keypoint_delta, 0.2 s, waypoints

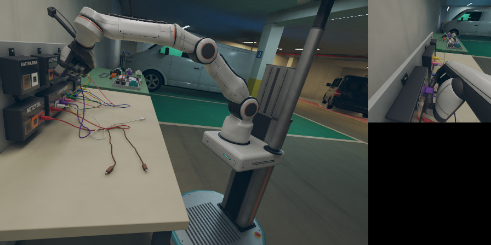R -487 164 809, -53 84 -8, -14 1 99, 7, tips 23 47 154, 25 86 157, 9 64 89, -15 62 80, -31 59 72. Base. Camera 1210, 6 31 95, 98 -18 0

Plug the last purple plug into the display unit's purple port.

R500501499501500496499500504t501496500i500504499m500499501r500500501l500499501 B500500500
